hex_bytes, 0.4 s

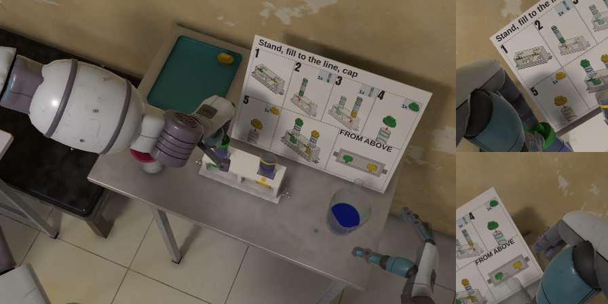R 335 1129 323, -51 49 71, 80 -2 59, 119, tips 21 -12 152, 30 128 154, 5 128 155. L -26 1086 542, 4 100 7, -41 8 -91, 0, tips 23 -45 153, 25 -73 155, 9 -56 79. Camera 1281, 0 91 42, 100 1 0

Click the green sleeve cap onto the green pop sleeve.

8018008028018008000068008008008008008008008008007FE80A8528008007FFFFF7E27ED801800800800800800800
